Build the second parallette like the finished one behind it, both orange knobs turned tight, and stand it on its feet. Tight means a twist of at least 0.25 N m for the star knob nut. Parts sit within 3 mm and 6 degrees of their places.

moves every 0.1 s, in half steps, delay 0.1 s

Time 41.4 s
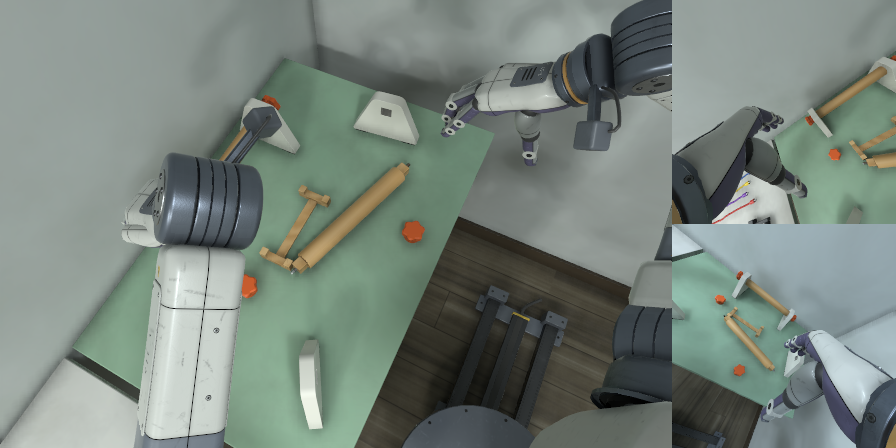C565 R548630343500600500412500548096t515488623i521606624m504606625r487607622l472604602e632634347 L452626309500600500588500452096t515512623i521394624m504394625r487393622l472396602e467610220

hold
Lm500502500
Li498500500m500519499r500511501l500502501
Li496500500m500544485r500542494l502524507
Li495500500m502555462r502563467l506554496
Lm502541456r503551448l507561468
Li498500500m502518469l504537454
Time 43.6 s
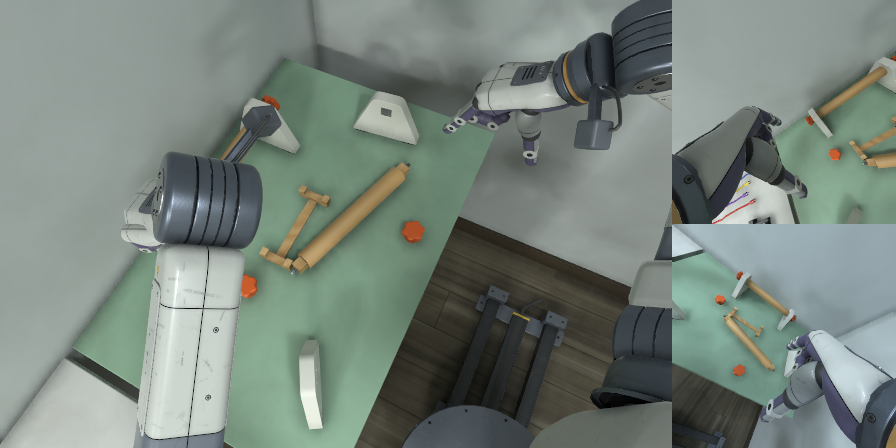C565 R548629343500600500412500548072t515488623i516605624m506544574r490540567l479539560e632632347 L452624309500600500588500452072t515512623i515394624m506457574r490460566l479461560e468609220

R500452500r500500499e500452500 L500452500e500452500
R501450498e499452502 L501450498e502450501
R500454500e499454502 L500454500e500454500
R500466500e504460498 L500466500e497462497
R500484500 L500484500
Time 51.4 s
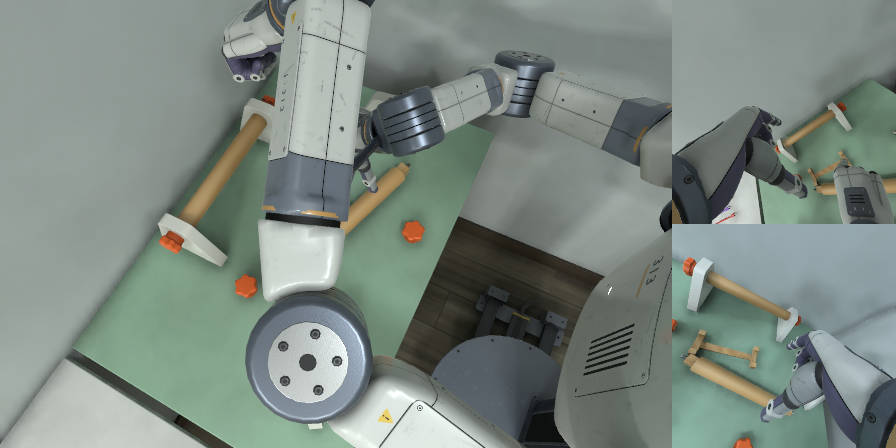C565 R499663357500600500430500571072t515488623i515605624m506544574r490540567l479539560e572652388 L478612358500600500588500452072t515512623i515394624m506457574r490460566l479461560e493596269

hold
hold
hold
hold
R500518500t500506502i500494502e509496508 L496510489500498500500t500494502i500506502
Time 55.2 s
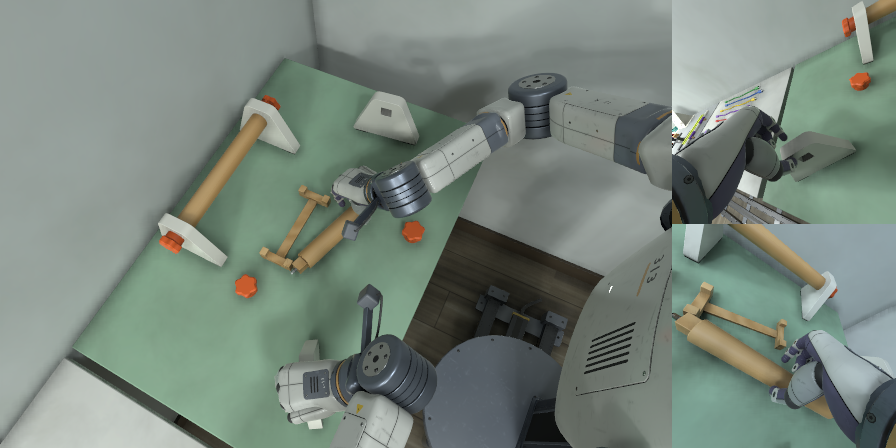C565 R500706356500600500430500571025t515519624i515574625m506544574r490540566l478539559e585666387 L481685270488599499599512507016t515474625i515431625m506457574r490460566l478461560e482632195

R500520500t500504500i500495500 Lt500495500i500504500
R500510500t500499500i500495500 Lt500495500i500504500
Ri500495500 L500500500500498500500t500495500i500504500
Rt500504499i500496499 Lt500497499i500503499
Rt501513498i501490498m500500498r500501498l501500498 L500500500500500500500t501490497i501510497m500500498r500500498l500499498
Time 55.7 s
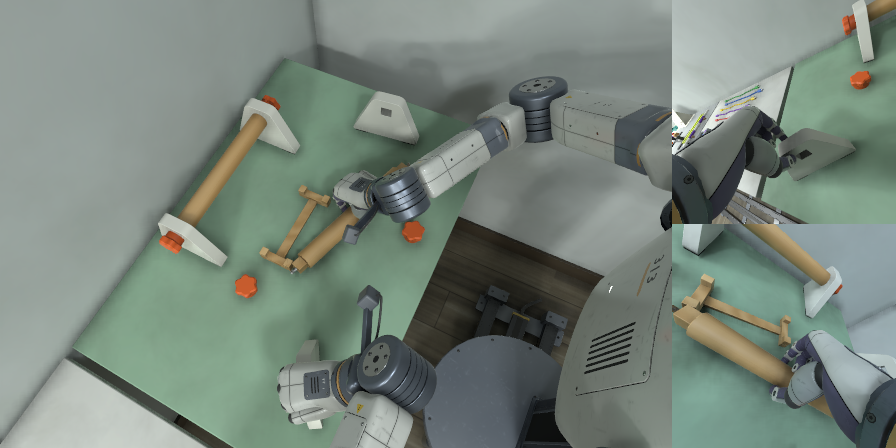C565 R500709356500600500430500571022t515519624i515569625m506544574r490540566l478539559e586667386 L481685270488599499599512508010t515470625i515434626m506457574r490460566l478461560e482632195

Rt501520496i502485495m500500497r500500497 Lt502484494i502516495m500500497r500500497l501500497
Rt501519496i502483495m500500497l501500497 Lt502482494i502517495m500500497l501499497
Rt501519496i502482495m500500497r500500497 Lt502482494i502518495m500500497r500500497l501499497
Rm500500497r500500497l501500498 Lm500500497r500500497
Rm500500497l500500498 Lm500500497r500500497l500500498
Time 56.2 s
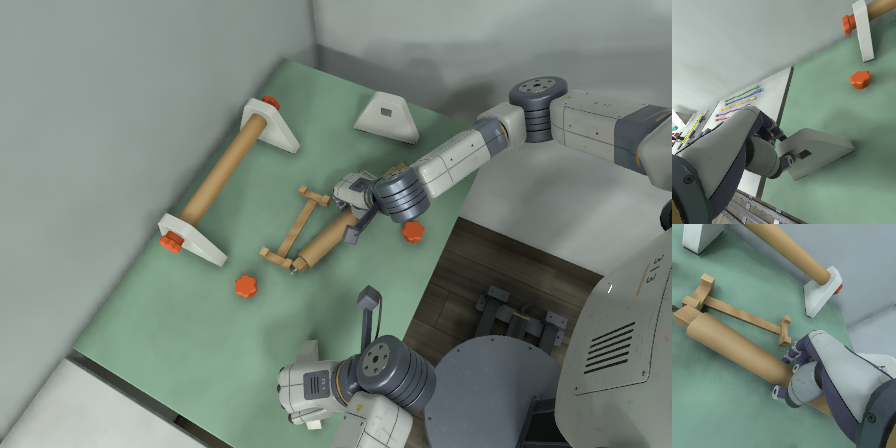C565 R500709356500600500430500571019t515522624i515568625m506544569r490540562l479540556e586668386 L481685270488599499599512507008t515469624i515435625m506456570r490460562l479460555e482632195

Rr500500498l501499498 Li503517494m500500497r500500497l500500498
Ri503482495
Lm500500497r500499497l500499498
Rl501499500
Lm500500497l500499498
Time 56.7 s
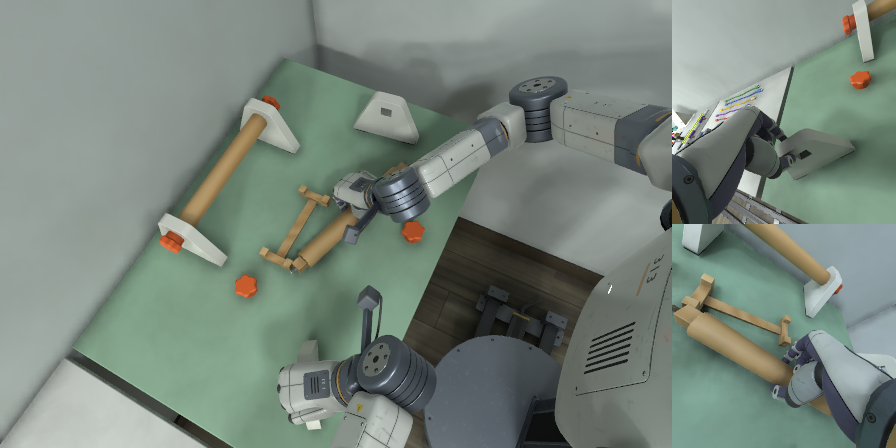C565 R500709356500600500430500571019t515522624i515568625m506544568r490540560l480538554e586668386 L481685270488599499599512507008t515469624i515436625m506456565r491459558l479459552e482632195

Lr499499498
hold
Lm500499498r499499499
hold
hold
Lr500499500l501501502
hold
hold
Lr500499499l501501501
hold
Ll501501501
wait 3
R500490500500498500500 L499492502500502500500
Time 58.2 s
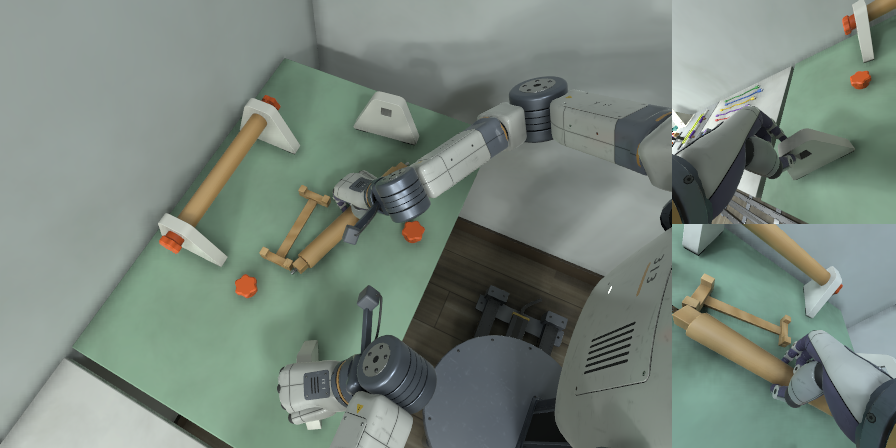C565 R500709356500600500430500571019t515522624i515568625m506544568r490540560l480538554e586668386 L481685270488599499599512507009t515469624i515436625m506455562r490457556l479461553e482632195

R500478497500496500500 L499482504500506500500
R502456488502488501500 L498474512500518500500
R505436475502480504500 L498470519500530500500e502470481
R507424467503472505500 L494474526500548500500
R506428464505468507500e493468518 L492482535500560500500
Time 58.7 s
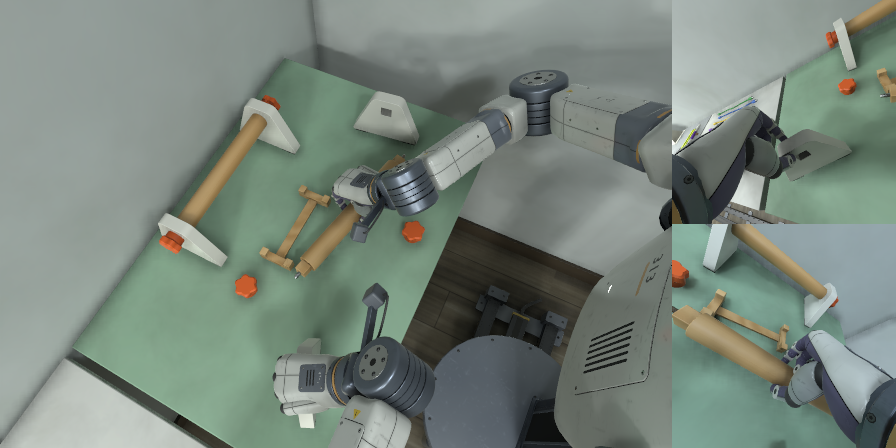C565 R500697351497600501421497561019t515522624i515568625m506544568r490540560l480538554e585664389 L480680274488599501598512486009t515469624i515436625m506455562r490457556l479461553e483627191

R505442468503472505500 L490488541500568500500
R503460477502480504500 L489490545502572501500
R503480490502490501500 L489492545503574500500
L490492544501574498500e514484473
R501498498 L489492545501574498500e506476487
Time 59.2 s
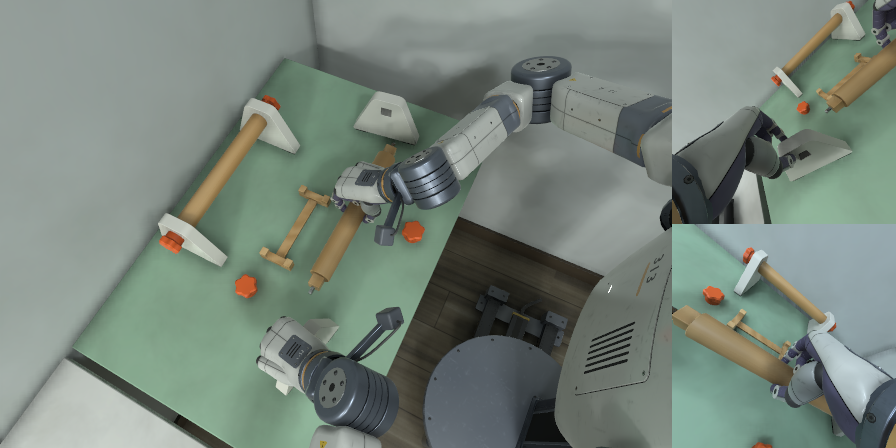C565 R501688347494600503413493548019t514522624i515568625m506544568r490540560l480538554e584660391 L477677286492599507571511430009t515469624i515436625m506455562r490457556l479461553e487623182

L489492545501574498500
L489492545503572500500
L489492542503570500500
L488494540503568500500
L490498538501566498500
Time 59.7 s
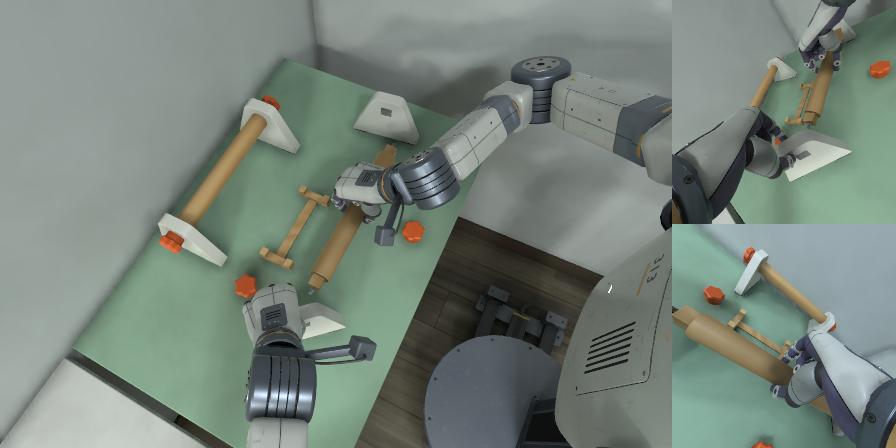C565 R501688346494600503413494548019t514522624i515568625m506544568r490540560l480538554e584660391 L475676297498599511515511402009t515469624i515436625m506455562r490457556l479461553e485618187

L490508531500568500500
L494518523502570501500
L500524516503564500500
L504526511503554500500
L507520511500536500500
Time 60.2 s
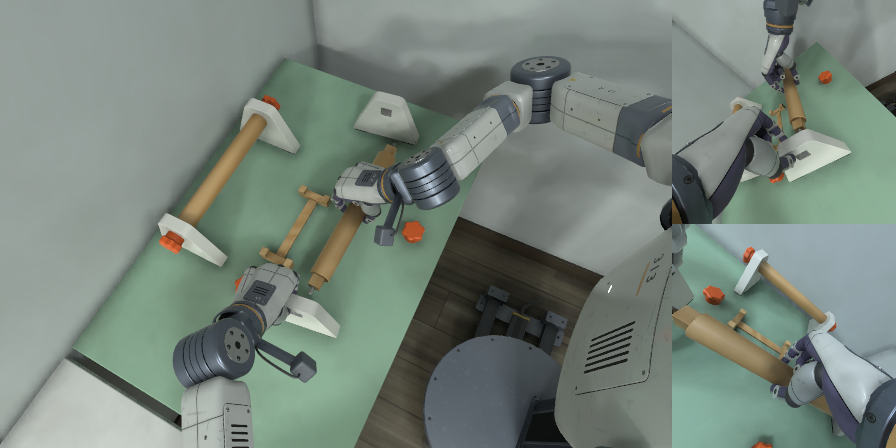C565 R501688346494600503413494548019t514522624i515568625m506544568r490540560l480538554e584660391 L474681303505599511461512409009t515469624i515436625m506455562r490457556l479461553e480626199

L508512512500520500500
L508504512500508500500
L506500508
hold
hold
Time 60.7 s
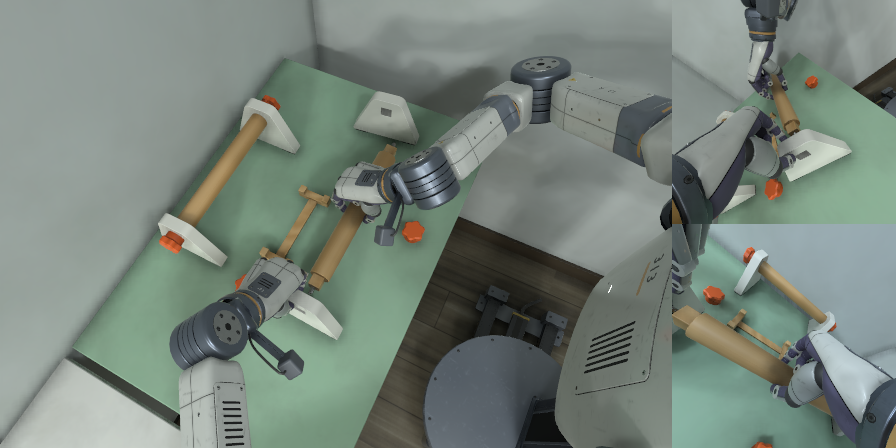C565 R501688346494600503413494548019t514522624i515568625m506544568r490540560l480538554e584660391 L475683305506599510452512413009t515469624i515436625m506455562r490457556l479461553e479628203

hold
hold
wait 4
L505496507e499492502
L510494510500498500500e498492506
L511494515502496501500e498494506
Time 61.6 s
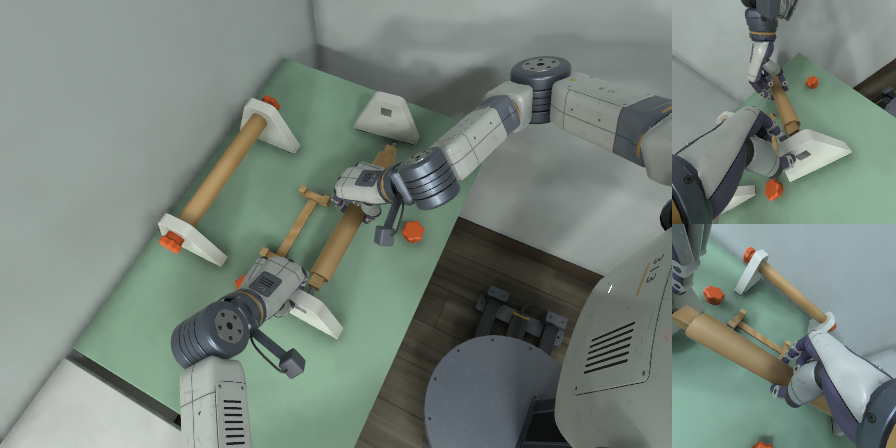C565 R501688346494600503413494548019t514522624i515568625m506544568r490540560l480538554e584660391 L476682306506599510453512413009t515469624i515436625m506455562r490457556l479461553e479627203

L512496517e497494510
L512498517501498498500
R500498500 L510496516
L507498514500500500500
L507498511
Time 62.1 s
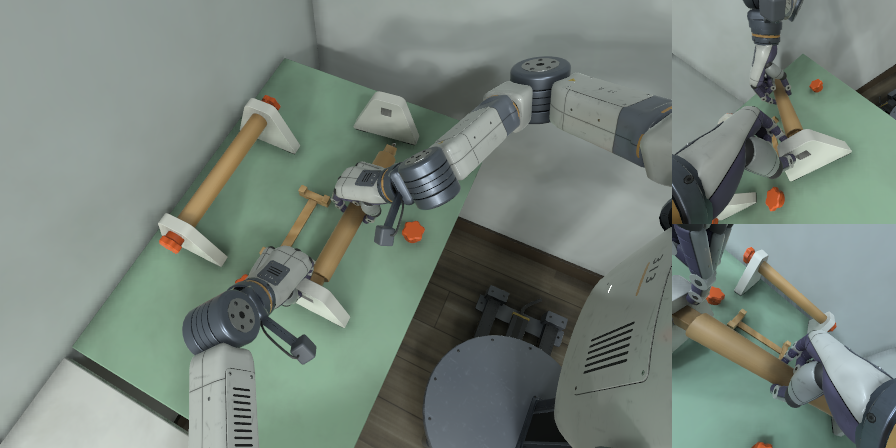C565 R501688346494600503413494548019t514522624i515568625m506544568r490540560l480538554e584660391 L479682310506599511454513412009t515469624i515436625m506455562r490457556l479461553e478626206

L505500507
hold
hold
hold
hold
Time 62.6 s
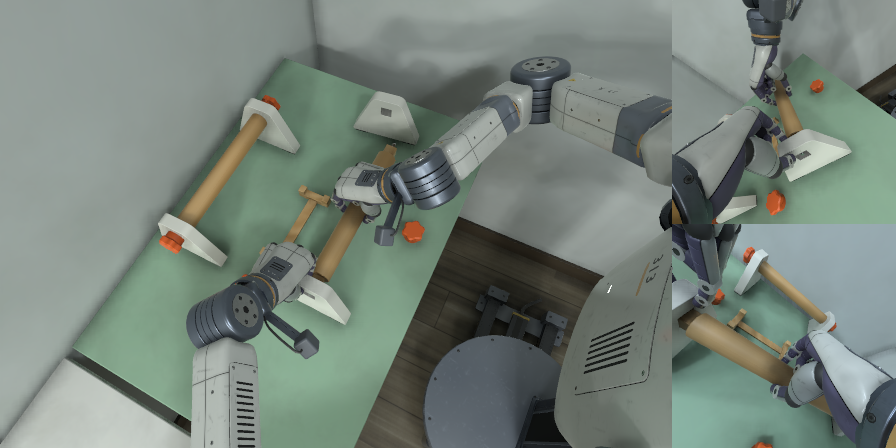C565 R501688346494600503413494548019t514522624i515568625m506544568r490540560l480538554e584660391 L479682311505599511454512412009t515469624i515436625m506455562r490457556l479461553e478626207

L505498507
L507498514
L509500518498500499500
R500500500503500500500 L507504516498500496500
R500502500504500498500 L502510510497500495500
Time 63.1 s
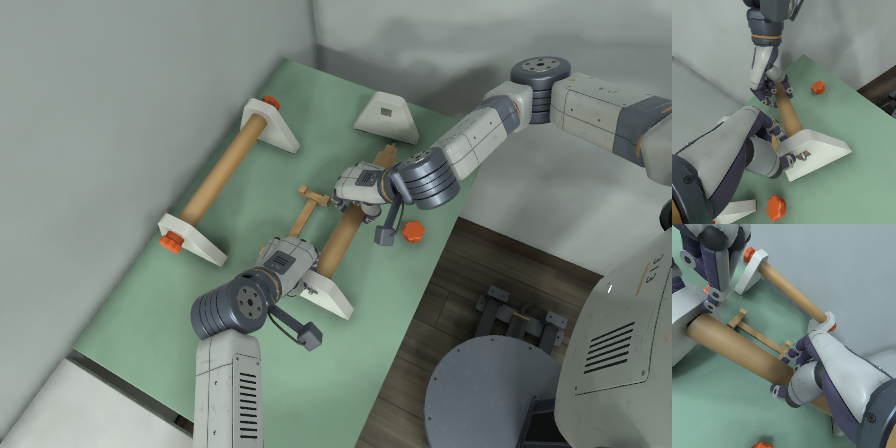C565 R501688347494600504413493548019t514522624i515568625m506544568r490540560l480538554e584660391 L481682314507599510454512412009t515469624i515436625m506455562r490457556l479461553e477627210

R500504497505500497500 L499514504496500492500
R498504496505500497500 L499514502496500492500
R498502496505498497500 L499512502498500493500
hold
R501498498502500501500 L503504500
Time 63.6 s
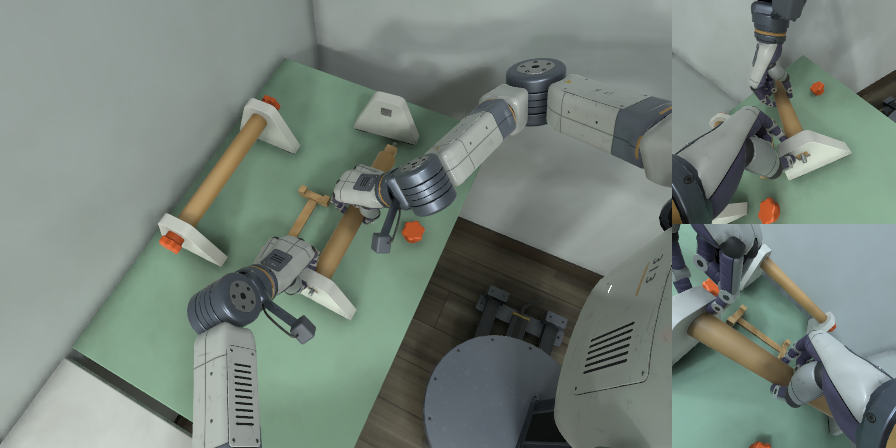C565 R501690347497600508412494547019t514522624i515569625m506544568r490540560l480538554e582660390 L480685315512599508455513411009t514470624i515436625m506455562r490457556l479461553e477629212

hold
hold
hold
L503504500t501490498i501508498l500501500
Lt500499500i500501500l500500501
Lt500502500i500498500l500499500
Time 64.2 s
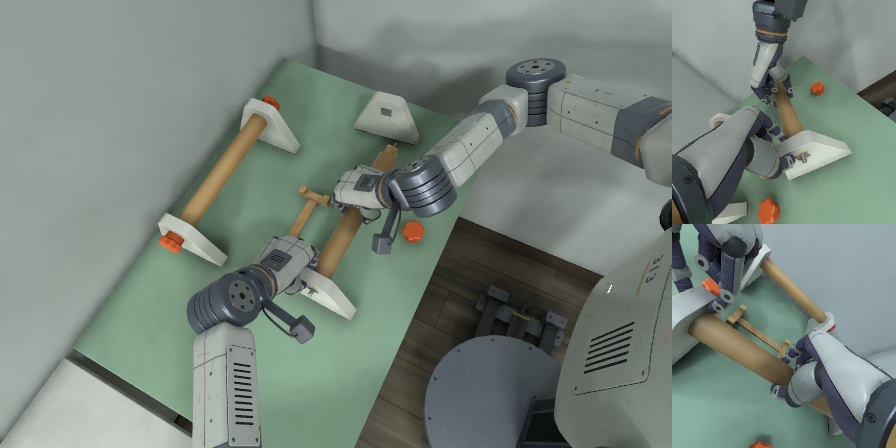C565 R501690347497600508412493548019t514522624i515569625m506544568r490540560l480538554e582660390 L480685315512599508455513412010t513470624i515436625m506455562r490457556l479461553e477629213

Lt500504500i500496500l500499500
L503494500t501511499i500489500m500500502r500501502l501500501
L504484498500498500500t502521499i500477500m500501507r500502506l501501503
L505472494500494500500t501516500i500479500m500501509r500501504l501502503
L510466488503488500500t501508500i500491500m500501507r500503504l500501502
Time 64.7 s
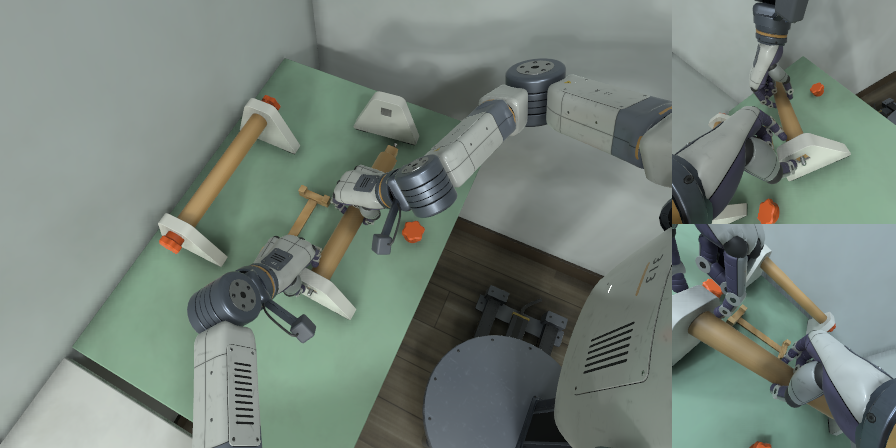C565 R501690346497600508412493548019t515522624i515569625m506544568r490540560l480538554e582660390 L481683315512599508456513411034t514486624i515419625m506456567r490458560l479461556e477628211

L526472475508476499500i500501500m500500505r500502504l500500502e509474445
L540486461514464499500m500500503
L549496450517456498500
L552506449517454498500m500500501r500500502l500500501
L546506463515458497500l500500501
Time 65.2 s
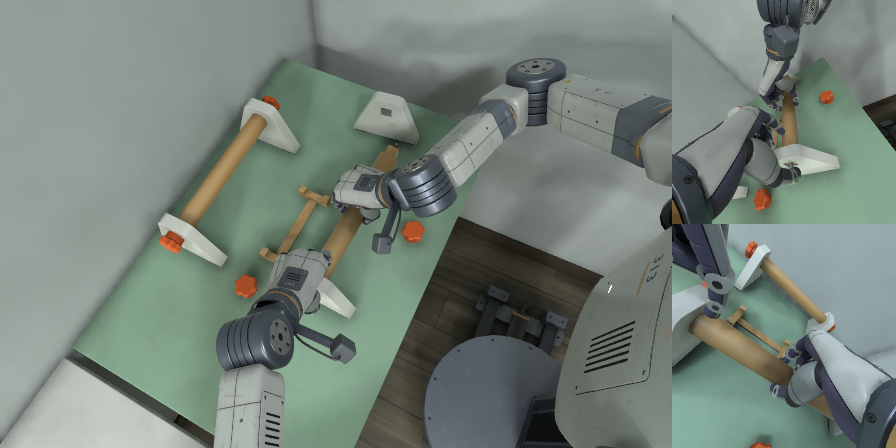C565 R501690346497600508412493548019t515522624i515569625m506544568r490540560l480538554e582660390 L489679307509597521482522404039t515490624i515416625m506457574r490460564l479461558e482622192

L540506476514462496500e525520451
L533506485513466497500r500499501l501499501e526554459
L529508490513464497500e526570465
L522508505514458499500e520576485
L514510530517450498500e513598519
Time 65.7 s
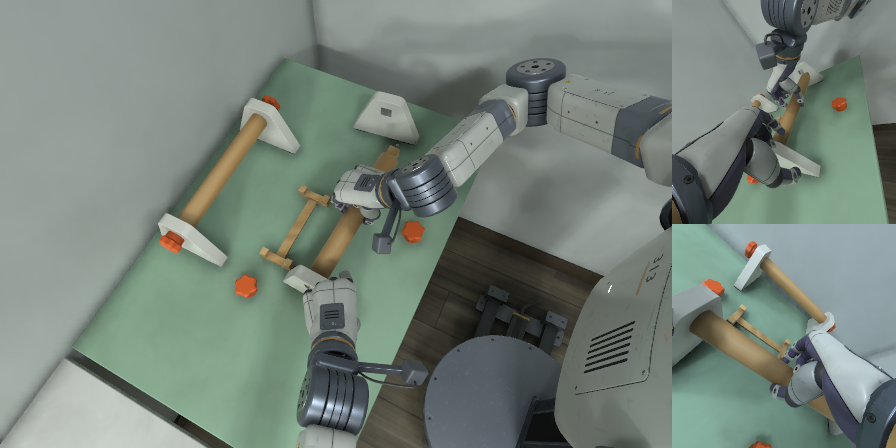C565 R501690346497600508412493548019t515522624i515569625m506544568r490540560l480538554e582660390 L498681302502594534515533407039t515490624i515416625m506457574r490460566l479461560e489634182

L508510556521444499500e507616555
L501510578524438499500
L495510591525434497500
L496510593524434496500
L498508584523440498500e539604638
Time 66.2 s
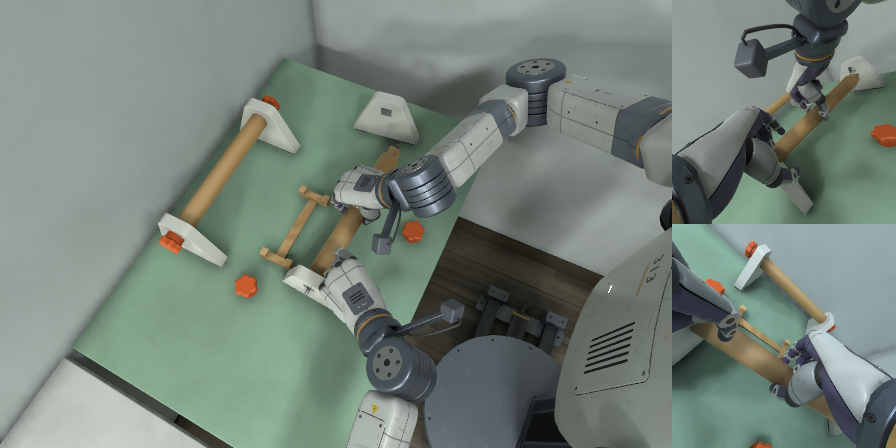C565 R501690346497600508412493548019t516522624i515569625m506544568r490540560l480538554e582660390 L499683319483586548559548436039t515490624i515416625m506457574r490460566l479461560e493666206

L499506564516454500500
L500506544510470500500
L501504521504486501500
hold
hold
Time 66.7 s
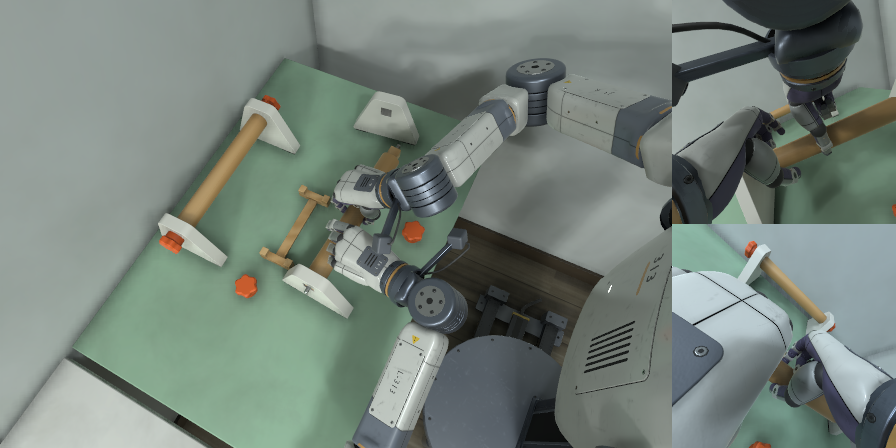C565 R501690347497600508412493548019t516522624i515569625m506544568r490540560l480538554e582660390 L498684332469581550576553461039t515490624i515416625m506457574r490460566l479461560e499677223

hold
hold
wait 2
L495506503500504500500t500495500i500506500
L488512508500508500500
L485520511500508500500i500505500
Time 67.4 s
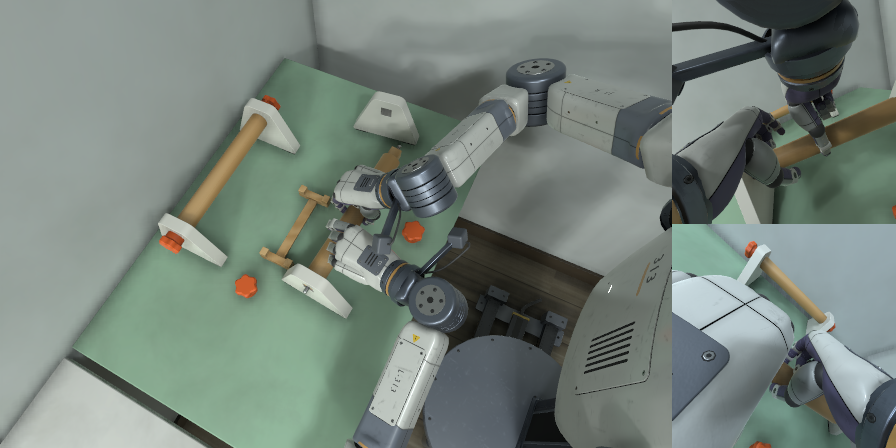C565 R501690346497600508412493548019t516522624i515569625m506544568r490540560l480538554e582660390 L497685332470581550575553460035t515488624i515419625m506457574r490460566l479461560e498676222

L487524515500506500500t500496500i500505500
L491522514i500505500
L494516511t500497500
L498508506t500496500i500504500
L499502502500502500500t500496500i500504500
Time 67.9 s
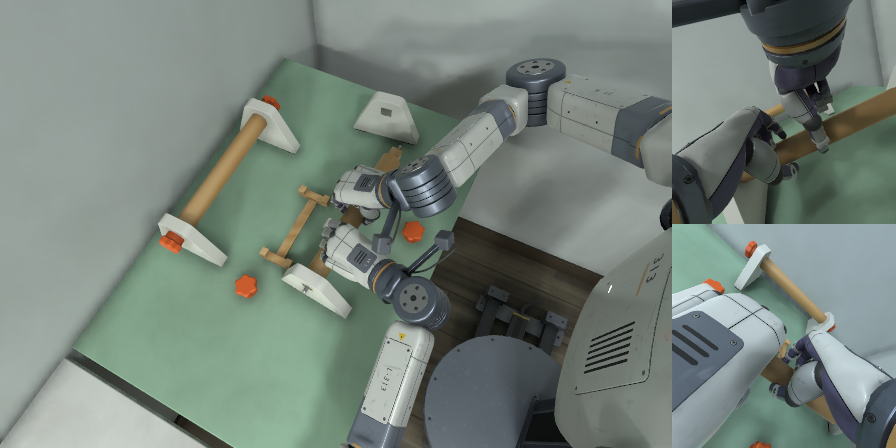C565 R501690347497600508412493548019t516522624i515569625m506544568r490540560l480538554e582660390 L495690335471581551573553457026t515483624i515426625m506457574r490460566l479461560e499677222

L501500498500500500500t500496500i500504500
Lt500496500i500504500
Lt500501500i500501500
Lt500494499i500506499r500500499l500500499
Lt501487497i502513497m500500497r500500497l500500497
Lt501481496i502518495
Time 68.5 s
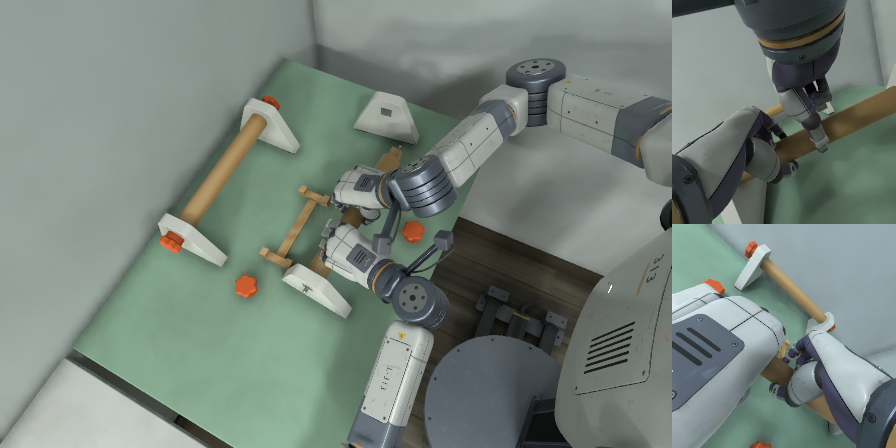C565 R501690346497600508412493548019t516522624i515569625m506544568r490540560l480538554e582660390 L495690335471581551573553457021t515479624i515430625m506457574r490459566l479461559e499677222

Lm500500497r500500497l501500497
L500498500t501481496i502518495m500500497r500500497l501500498
Lm500500497r500500497l501499498
Lm500500497r500500497l500500498
Lm500500497r500500497l500500498
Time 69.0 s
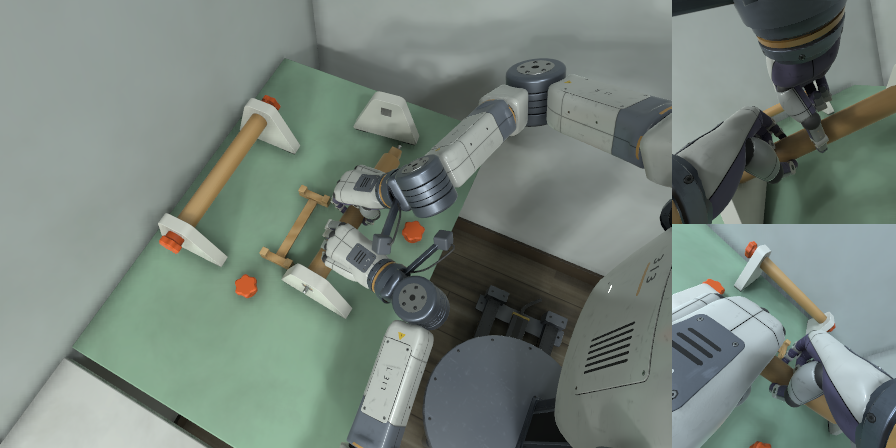C565 R501690346497600508412493548019t516522624i515569625m506544568r490540560l480538554e582660390 L495690335472581551573553457019t515478624i515431625m507457569r490460561l479460555e499677222

L500498500
Lm500500497r500499497l500499498
hold
hold
Lm500499499l501501501
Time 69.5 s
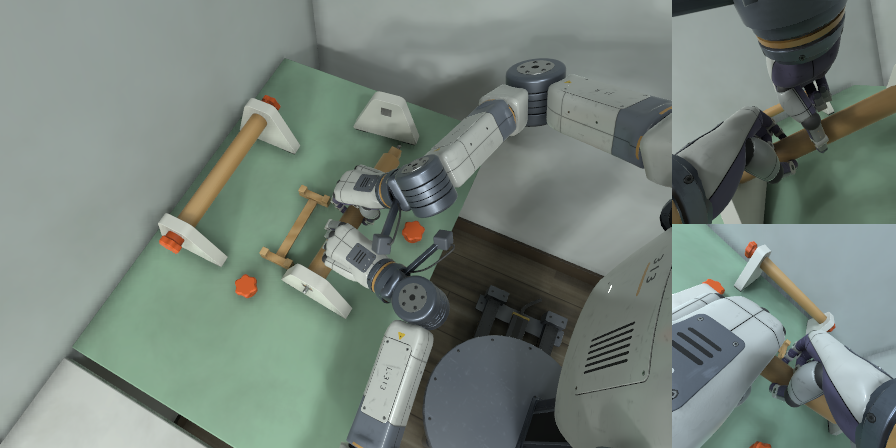C565 R501690346497600508412493548019t516522624i515569625m506544568r490540560l480538554e582660390 L495690335472581551573553457019t515478624i515431625m507456564r491459557l479460552e499677222

hold
hold
Ll501501501
hold
Ll501501501
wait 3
R500500500500500500500t500509498i501491498l499500500
Rt499500500i500499500l500500501
Rt500498500i500502500l501500500
Rt500496500i500504500l501500500 L501496498503500500500
R501494498t500495500i500506500m500500502r500500502l500500501 L501494498504500498500
R501486498500498500500t499496500m500500504 L500492497504500498500e495494496
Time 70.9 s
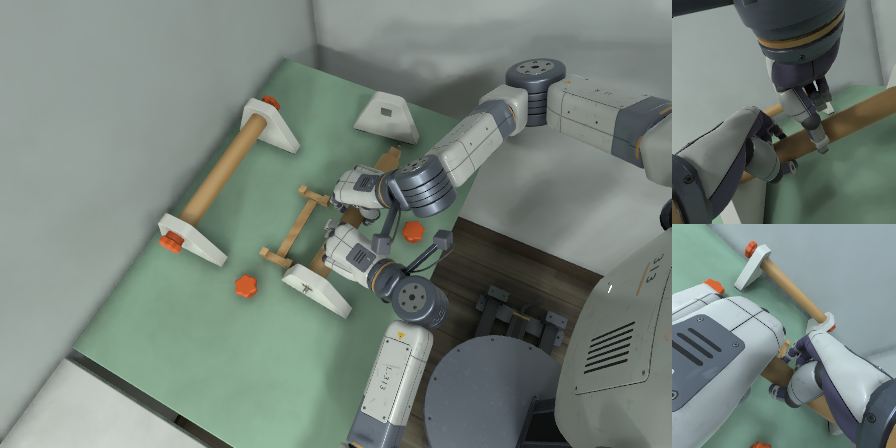C565 R501690347497600508412493548024t516519625i515572625m506544568r490540560l479538554e582660390 L495690335472581552573553457020t515478624i515431625m507456564r491459557l480462554e499677221

R503474503500496500500t499499500m500500505l500500502 L500494500504500498500
R504464511500490500500m500500504r500500502 L500494500
R508456528499478502500r500500502l500500502
R512452546497464500500m500500502r500500502
R517450568497448500500m500500501r500500502
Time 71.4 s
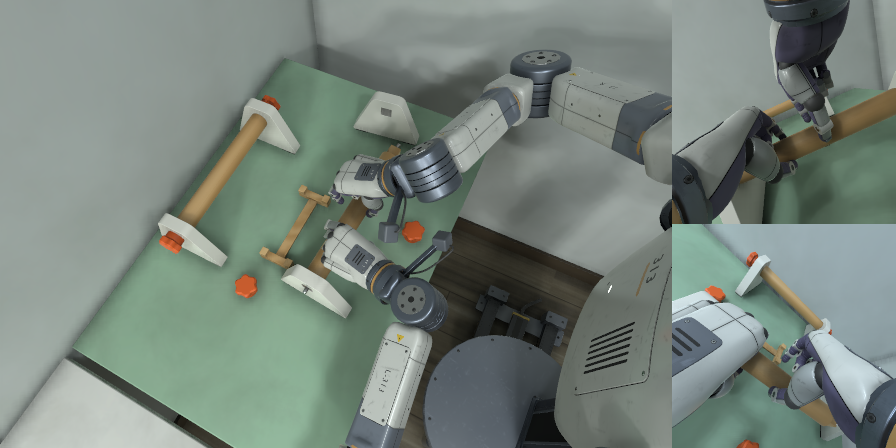C565 R502682350496600507408493538028t515517625i515576626m506543573r490540563l479538557e588654395 L494690335473580553574553458020t514479624i515432625m507456564r491459557l480462554e498676221

R521450582497436500500r500500502l500501501
R523452591496430502500
R522454593496430502500r500500501l500501501 L501498498
R521466595495432503500
R521480595496432502500
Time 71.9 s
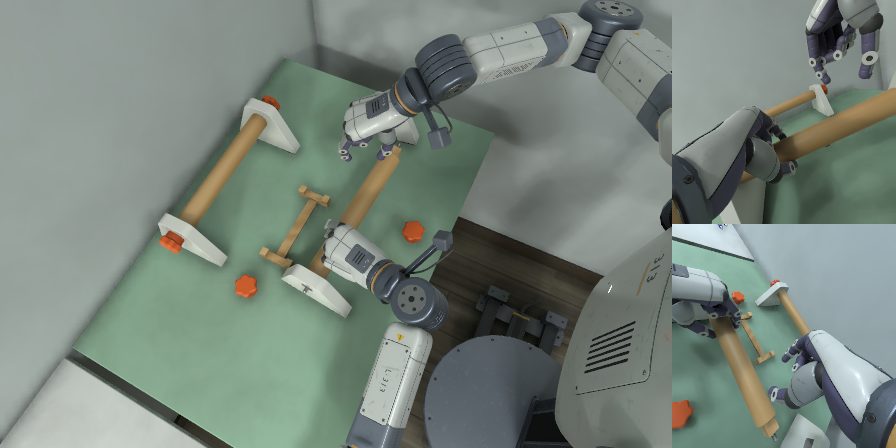C565 R507669371493600501402493481028t515517625i515576626m506543574r490540565l478539559e611640405 L495689335473580553574553458020t514478624i515432625m507456564r491459557l480462554e498676221

R521498595496430502500l501500501
R521514595496428502500
R519528596496428502500
R521534595496428502500
R520534586496434502500
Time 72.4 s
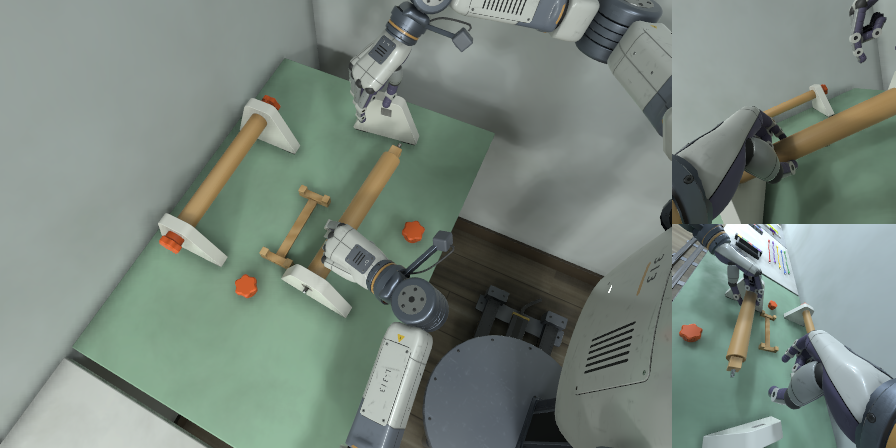C565 R513672397493600493432490428028t515517625i515576626m506543574r490540566l479539560e606641405 L494690335473580553574553458020t514478624i515432625m507456564r491459557l480462554e498676221

R516528572499444502500
R512522554500458500500
R509514536500472500500
R504508517501486498500
R503502505503494500500
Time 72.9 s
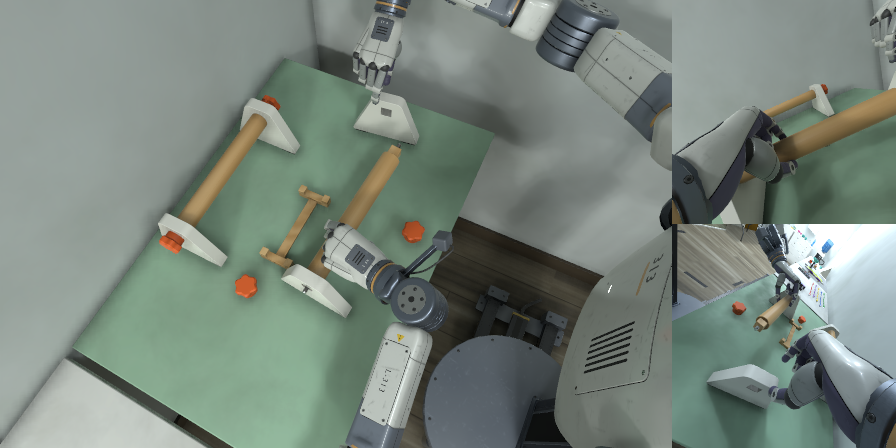C565 R516678411495599487464487408028t515517625i515576626m506543574r490540566l479539560e593640402 L494690335473580553574553458020t514478624i515432625m507456564r491459557l480462554e498676221

hold
hold
hold
hold
hold
R498508499t500505500i500494500
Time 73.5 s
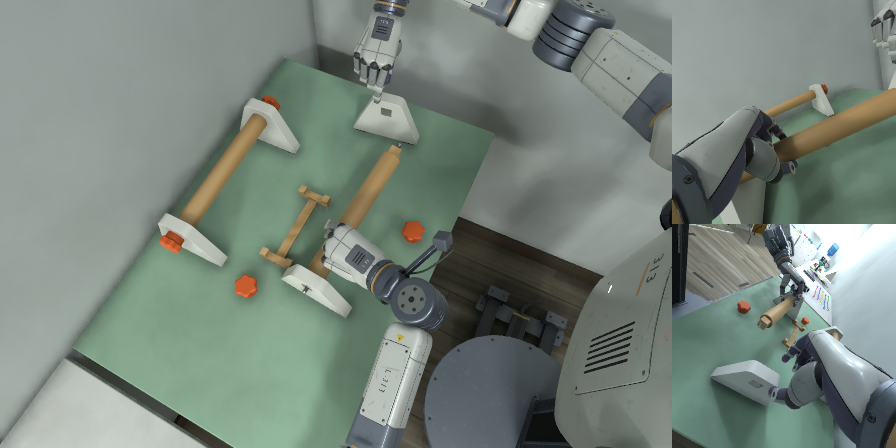C565 R516678412495599489466488407028t515517625i515576626m506543574r490540566l479539560e593640402 L494690335473580553574553458020t514478624i515432625m507456564r491459557l480462554e498676221

R498516499
R498526499t500505500i500494500
R500528500t500505500i500494500
R500524500i500494500
R501518498t499504500i500494500
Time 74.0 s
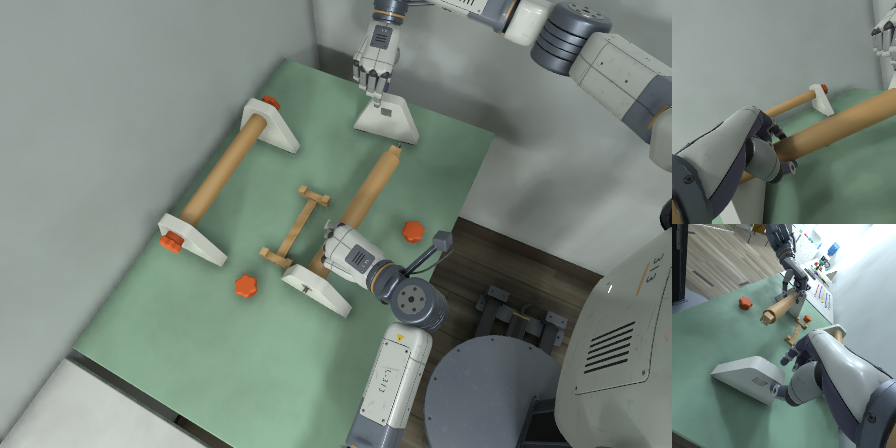C565 R516684411496599488466488407016t515524625i515567626m506543574r490540566l479539560e592642401 L494690335473580553574553458020t514478624i515432625m507456564r491459557l480462554e498676221

R501510498t499505500i500494500e503496503
R500502500501502498500t500505500i501494500e503494503
R502498501500500500500t500502500i501493500
Rt501507498i501492498l500500499
Rt501514496i502487495m500500497r500500498l500500498
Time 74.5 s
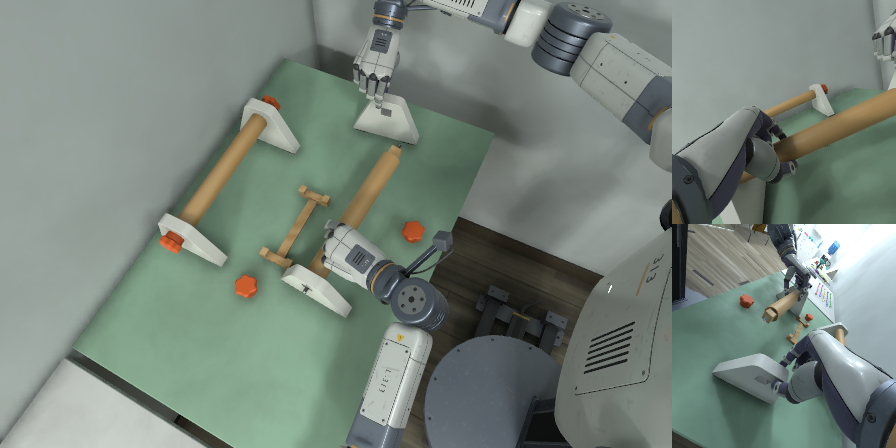C565 R516685411496599488466488407011t515526625i516562626m506543574r490540566l479539560e593642402 L494690335473580553574553458020t514478624i515432625m507456564r491459557l480462554e498676221

R500500500t502521493i503482492r500500497l500500497
Rm500500497
Rt502521494i503481493m500500497r500500497l501501497
Rt502520494m500500497r500500497
Rm500500497l501501498
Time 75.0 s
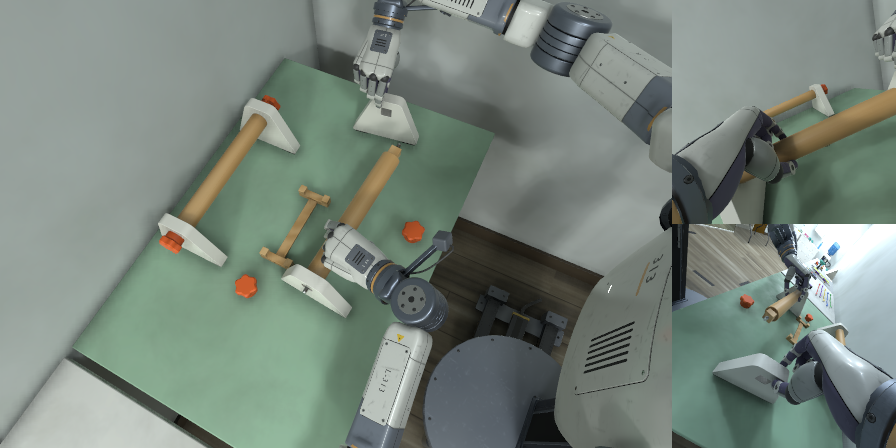C565 R516685411496599488466488407009t515528624i516561625m507544569r491540561l479540555e592642402 L494690335473580553574553458020t514478624i515432625m507456564r491459557l480462554e498676221

Rm500500497r500500497l500500498
hold
Rm500500497r499501497l500500498
R501498498
Rm500500497l500501498
hold
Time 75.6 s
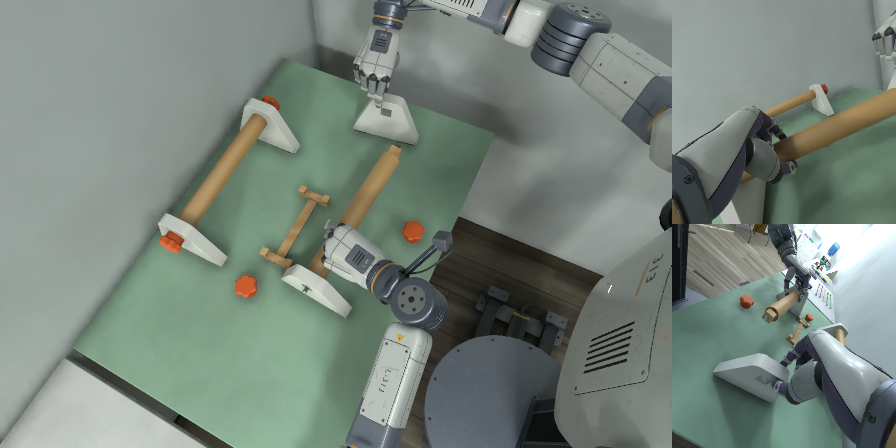C565 R516685411496599488466488407009t515528624i516561625m507544564r490540557l479541552e592642402 L494690335473580553574553458020t514478624i515432625m507456564r491459557l480462554e498676221

Rm500501498r500501499l500501499
hold
hold
Rt503520494r500501500l501499502
hold
hold
Rl501499501
hold
Rl501499501
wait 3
R503490497
R504482493501502498500
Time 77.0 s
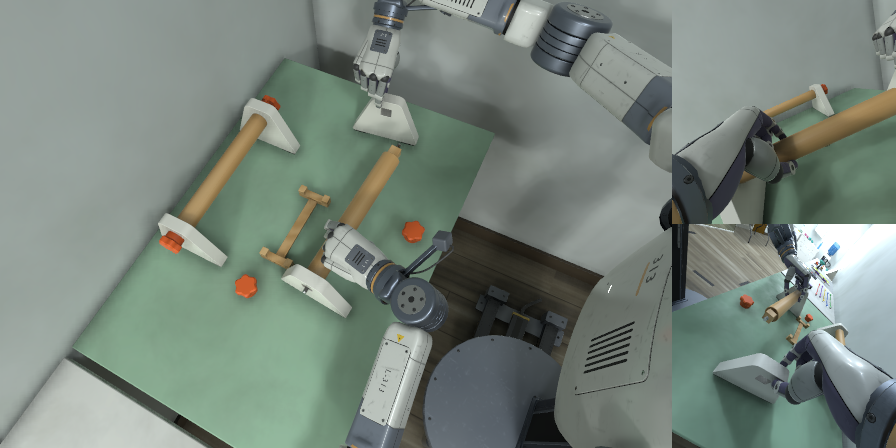C565 R516685411496599488466488407010t515528624i516561625m507545563r490542557l479539553e593642402 L494690335473580553574553458020t514478624i515432625m507456564r491459557l480462554e498676221

R511476478501508498500
R517476460503514500500
R529478439504522498500
R534482424504526498500
R531490422504524498500
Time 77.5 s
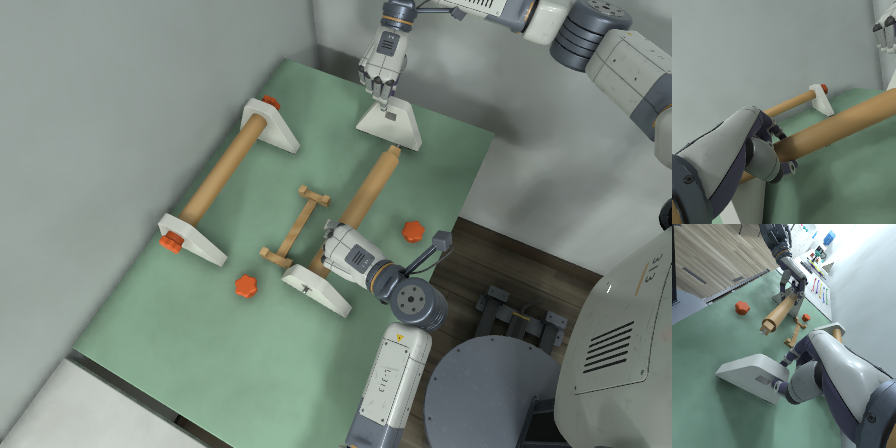C565 R520680402496600492454491412010t515528624i516561625m507545563r490542557l479539553e608642404 L494690335473580553574553458020t514478624i515432625m507456564r491459557l480462554e498676221

R520496431503520500500
R509500451
R500500472500506500500
R496498486
R496498492e499494502
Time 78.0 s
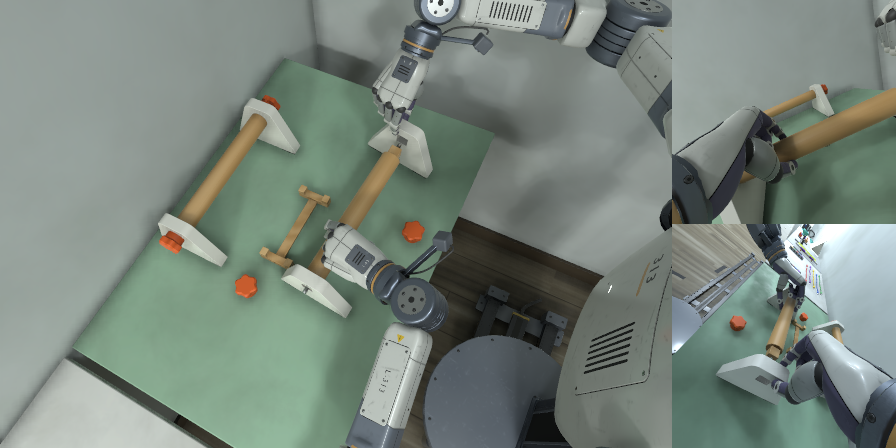C565 R523679389496600495444493418010t515528624i516561625m507545563r490542557l479539554e616642405 L494690335473580553574553458020t514478624i515432625m507456564r491459557l480462554e498676221

hold
hold
hold
hold
hold
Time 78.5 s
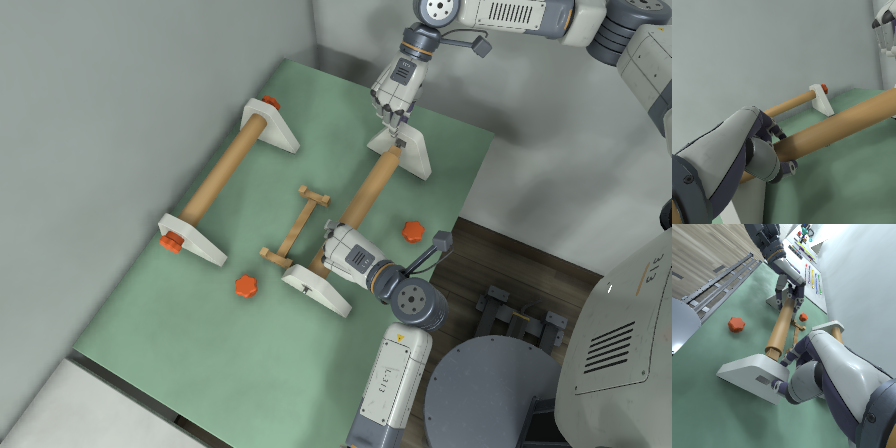C565 R523679388496600494444493418010t515528624i516561625m507545563r490542557l479539554e616641405 L494690335473580553574553458020t514478624i515432625m507456564r491459557l480462554e498676221

R501498498
hold
hold
hold
R497500495501496498500
R493502489501494498500
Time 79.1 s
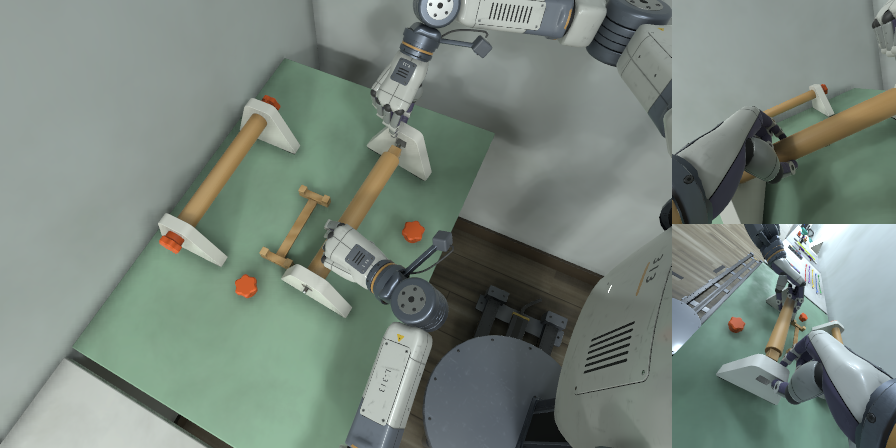C565 R523679388496600495444493417010t515528624i516561625m507545563r490542557l479539554e615641405 L494690335473580553574553458020t514478624i515432625m507456564r491459557l480462554e498676221

R490502487501492498500
R490502484503494497500
R488500483
R490500481
R493498486
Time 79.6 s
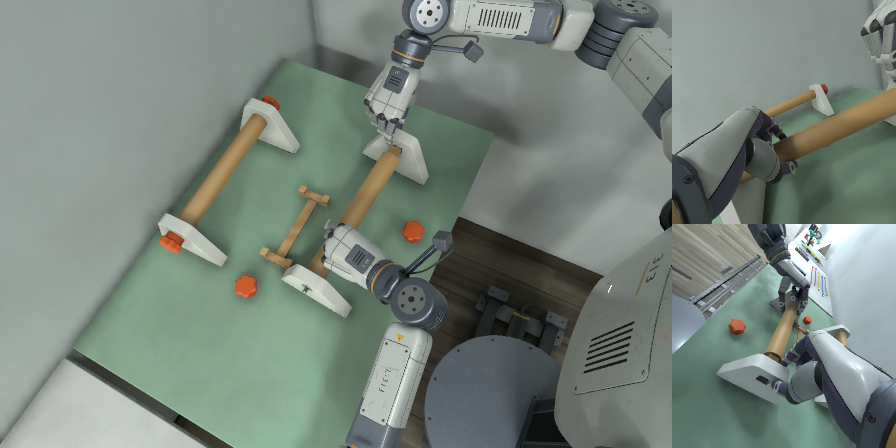C565 R520680384498600496448495415010t515528624i516561625m507545563r490542557l479539554e611643404 L494690335473580553574553458020t514479624i515432625m507456564r491459557l480462554e498676221

R496498489
R497498495
hold
hold
hold
